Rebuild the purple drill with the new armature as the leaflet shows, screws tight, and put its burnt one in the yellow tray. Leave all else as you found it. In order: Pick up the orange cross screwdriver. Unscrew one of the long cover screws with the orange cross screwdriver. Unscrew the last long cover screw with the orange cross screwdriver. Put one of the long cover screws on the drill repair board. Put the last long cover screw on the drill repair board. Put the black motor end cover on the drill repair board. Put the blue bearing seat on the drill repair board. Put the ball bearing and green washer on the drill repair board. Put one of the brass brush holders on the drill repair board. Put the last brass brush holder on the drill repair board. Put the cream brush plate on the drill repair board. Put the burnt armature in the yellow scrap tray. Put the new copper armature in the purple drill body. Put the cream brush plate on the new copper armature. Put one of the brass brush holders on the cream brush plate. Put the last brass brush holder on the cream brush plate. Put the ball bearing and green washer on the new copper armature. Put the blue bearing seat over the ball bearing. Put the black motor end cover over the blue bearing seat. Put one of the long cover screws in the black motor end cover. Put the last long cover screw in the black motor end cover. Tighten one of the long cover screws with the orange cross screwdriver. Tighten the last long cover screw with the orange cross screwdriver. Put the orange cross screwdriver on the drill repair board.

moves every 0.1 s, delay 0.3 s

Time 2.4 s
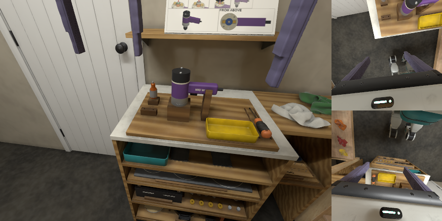C533 R563525304500600500401500514128e600477241 L472521339500600500599500486128e435480279 E509534

hold
R500498500 L500498500
R500494500e500494500 L500494500e500494500
R500489500e500487500 L500489500e499487500
R500484500e501482500 L500483500e499482500
R500479500e500480500 L500478500e501480500
R500474500e499479500 L500475500e503480501
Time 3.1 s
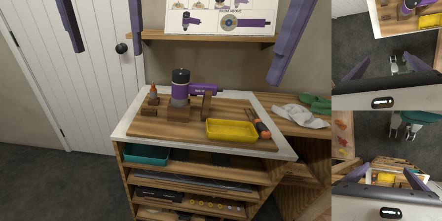C533 R563524304500600500401500514128e599477241 L472521339500600500599500486128e435480279 E509534

R500475500e499479500 L500476500e503480501
R500479500e500480500 L500479500e501480500
R500480500e500480500 L500480500e500480500
R500480500e500480500 L500480500e500480500
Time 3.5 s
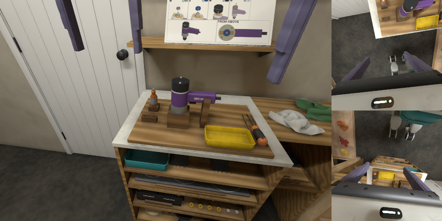C533 R563523304500600500401500514128e599477242 L472519339500600500599500486128e436480279 E509534

R500481500e500480500 L500481500e499480500
R500481500e500480500 L500481500e500480500
R500480500e500480500 L500480500e500480500
R500480500e500480500 L500480500e500480500
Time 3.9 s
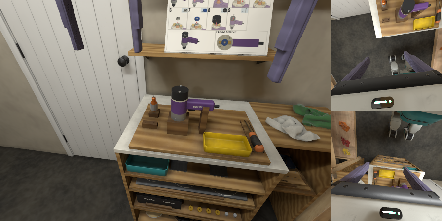C533 R563523304500600500401500514128e599477242 L472520339500600500599500486128e436480279 E509534

R500480500e500480500 L500480500e500480500
R500481500e500480500 L500481500e500480500
R500480500e500480500 L500480500e500480500
R500481500e500480500 L500480500e500480500
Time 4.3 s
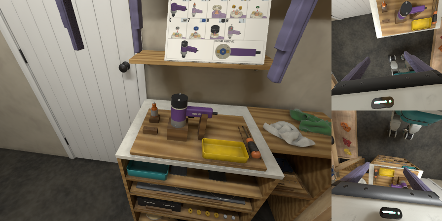C533 R563523304500600500401500514128e599477242 L472519339500600500599500486128e436480279 E509534

R500481500e501480500 L500481500e500480500
R500481500e501480500 L500481500e499480500
R500483500e501480500 L500483500e498480500
R500488500e502483500 L500488500e497482499
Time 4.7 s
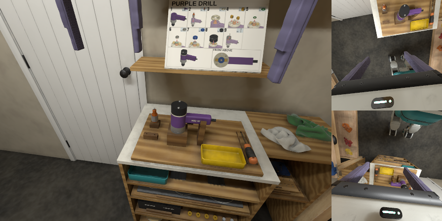C533 R563523304500600500401500514128e599477242 L472520339500600500599500486128e436480279 E509534

R500493500e501490500 L500494500e498489499
hold
hold
hold
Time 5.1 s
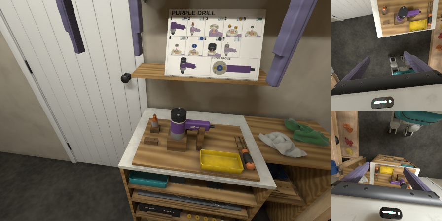C533 R563525304500600500401500514128e600477242 L472522339500600500599500486128e435480279 E509534

L500499500
hold
R500500500 B500500505
B500500519
L499500500 B500500536
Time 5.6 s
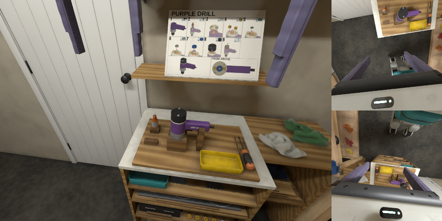C533 R563525304500600500401500514128e600477241 L472521339500600500599500486128e435480279 E509534

R498500501 B500500549
L498500500 B500500553
B500500548
B500500535
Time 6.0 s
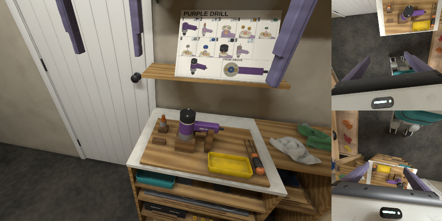C533 R563525304500600500401500514128e599477242 L472521339500600500599500486128e435480279 E509534

B500500517
R502500499 L502499500 B506500503
B517500498
B530500499
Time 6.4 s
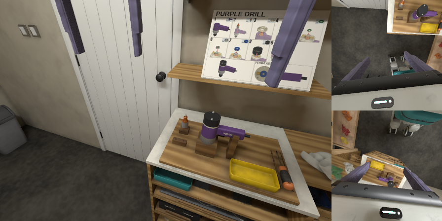C533 R563525304500600500401500514128e600477242 L472521339501600500599499486128e435480278 E509534

R500501504 B543500500
B552500500
B557500500
B559500500
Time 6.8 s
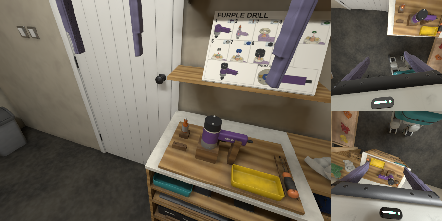C533 R563525304500600500401500514128e600477242 L472521339500600500599500486128e435480279 E509534

B557500500
B552500500
B544500500
B533500500
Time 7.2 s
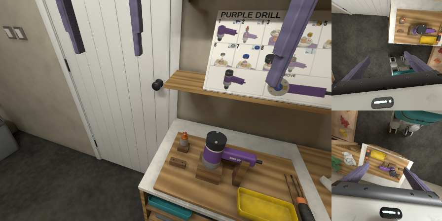C533 R563525304500600500401500514128e600477241 L472521339500600500599500486128e435480278 E509534

B520500500
B507500498
B500500488
B499500471
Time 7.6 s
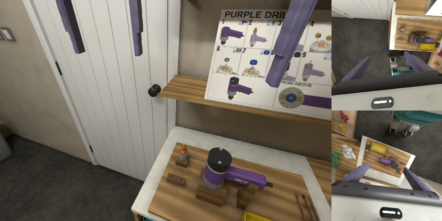C533 R563525304500600500401500514128e599477241 L472521339500600500599500486128e435480278 E509534

L502500500 B500500455
R502501501 B500500447
B500500449
R500499499 B501500461
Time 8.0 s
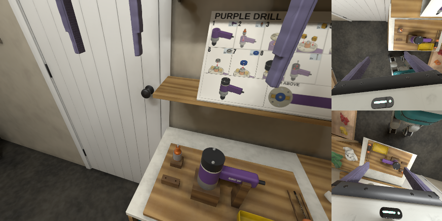C533 R563525304500600500401500514128e600477242 L472521339501600500599499486128e435480279 E509534

B501500479
hold
R498500501 L498500501
hold
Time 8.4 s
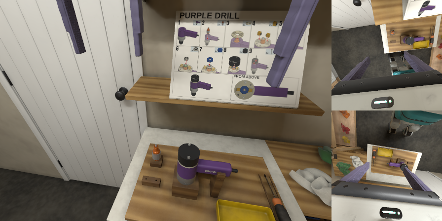C533 R563525304500600500401500514128e600477241 L472521339500600500599500486128e435480279 E509534

hold
hold
hold
hold
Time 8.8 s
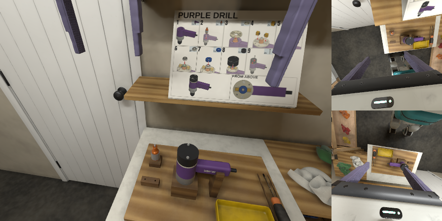C533 R563525304500600500401500514128e600477242 L472521339500600500599500486128e435480279 E509534

E498503
E490520
E477546
E468566
E467567
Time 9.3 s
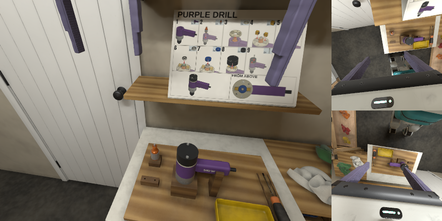C534 R562524305500600500401500513128e599476243 L471521339500600500599500487128e435479278 E508535

E478546
hold
hold
hold
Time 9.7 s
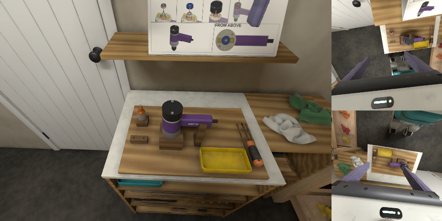C549 R552519314500600500400500500128e597471257 L457515336500600500600500500128e429474271 E501550

hold
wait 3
L502501500500500499500
L508504501500499496500
L515508502500498492500
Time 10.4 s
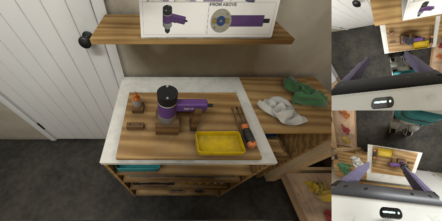C551 R551518315500600500400500499128e596471259 L456515336500600500600500501128e429473271 E500552

L523512503500497488500e493502500
L532513503499495484500e492503500
L540513500497493481500e488505501
L547511498495491477500e484506501
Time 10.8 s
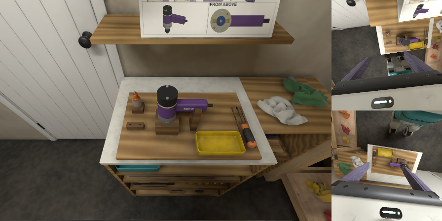C551 R551518315500600500400500499128e597471259 L462518337512599500599488504128e426474271 E500552

L552506497493487473500e481507501
L555499495490484470500e479509500
L555491494485481467500e478511499
L552483496480477466500e477512499
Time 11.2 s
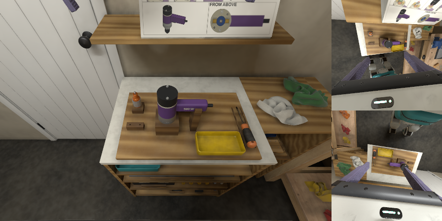C551 R551519315500600500400500499128e597471259 L483523337545589498588457520128e420477272 E500552

L546477499475474466500e476513499
L537473503470473466500e475514498
L525473509466472468500e476515497
L514478515462471470500e476516496
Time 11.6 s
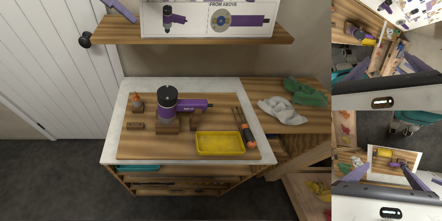C551 R551518315500600500400500499128e596471259 L506516335583556500544434561128e411482271 E500552

L504487519458472472500e477516496
L494499521456473475500e478516496
L488511520456474479500e479516494
L484522516457476482500e481516494
